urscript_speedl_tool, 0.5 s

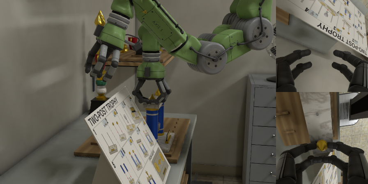R 45 323 1411, 0 100 0, 95 0 -31, 20, tips 17 -18 130, 18 18 130, -18 6 125, -18 -6 125. L -116 187 1163, -38 92 -12, 31 1 -95, 54, tips 18 35 134, 18 -35 134, -18 -34 134, -18 35 134. Base. Camera 1270, 0 19 98, 100 0 0

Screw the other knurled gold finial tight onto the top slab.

speedl(in_tool([0.018, -0.031, 0.000, 0.00, 0.00, 2.09]), a=5) # right
rq_move(244) # right
set_thumb([0.000, 0.000, 0.000]) # right
set_index([-0.002, 0.002, 0.002]) # right
set_middle([0.000, 0.002, 0.001]) # right
set_ring([0.000, -0.002, 0.001]) # right
speedl(in_tool([0.000, 0.000, 0.000, 0.00, 0.00, 0.00]), a=5) # left
rq_move(145) # left
set_thumb([0.000, 0.000, 0.000]) # left
set_index([0.000, 0.000, 0.000]) # left
set_middle([0.000, 0.000, 0.000]) # left
set_ring([0.000, 0.000, 0.000]) # left
set_base([0.000, 0.000, 0.000])
